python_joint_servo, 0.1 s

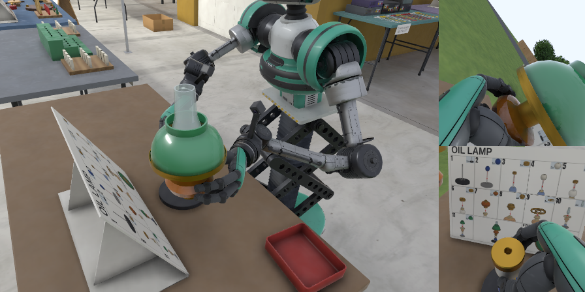R joints 71 2 -66 88 34 -65 82, 519 230 162, -8 58 -81, 99 12 -1, 35, tips 14 20 124, 24 70 125, 6 71 125, -10 41 58, -21 40 53. L joints 3 37 9 121 148 53 -23, 564 456 243, 100 0 5, 0 -100 4, 80, tips 13 3 125, 23 -91 126, 5 -93 125, -8 -30 77, -22 -42 51. Torso joints 201. Base. Camera 712 898 618, -34 -76 -55, -92 38 5
right.servo_j([1.236, 0.040, -1.154, 1.543, 0.592, -1.141, 1.423])
right.gripper.move(0.035)
right.move_thumb(0.014, 0.020, 0.124)
right.move_index(0.024, 0.070, 0.125)
right.move_middle(0.006, 0.071, 0.125)
right.move_ring(-0.010, 0.041, 0.058)
right.move_little(-0.021, 0.040, 0.053)
left.servo_j([0.044, 0.651, 0.151, 2.108, 2.575, 0.920, -0.410])
left.gripper.move(0.080)
left.move_thumb(0.013, 0.003, 0.125)
left.move_index(0.023, -0.091, 0.126)
left.move_middle(0.005, -0.093, 0.125)
left.move_ring(-0.008, -0.030, 0.077)
left.move_little(-0.022, -0.042, 0.051)
torso.move(0.201)
base.move(0.000, 0.000, 0.000)

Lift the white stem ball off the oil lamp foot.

right.servo_j([1.275, 0.028, -1.118, 1.555, 0.626, -1.194, 1.411])
right.gripper.move(0.021)
right.move_thumb(0.017, 0.041, 0.119)
right.move_index(0.022, 0.059, 0.122)
right.move_middle(0.006, 0.060, 0.121)
right.move_ring(-0.010, 0.041, 0.057)
right.move_little(-0.021, 0.040, 0.052)
left.servo_j([0.043, 0.651, 0.152, 2.113, 2.574, 0.922, -0.411])
left.gripper.move(0.065)
left.move_thumb(0.019, -0.044, 0.122)
left.move_index(0.022, -0.069, 0.125)
left.move_middle(0.006, -0.070, 0.122)
left.move_ring(-0.009, -0.031, 0.080)
left.move_little(-0.022, -0.042, 0.050)
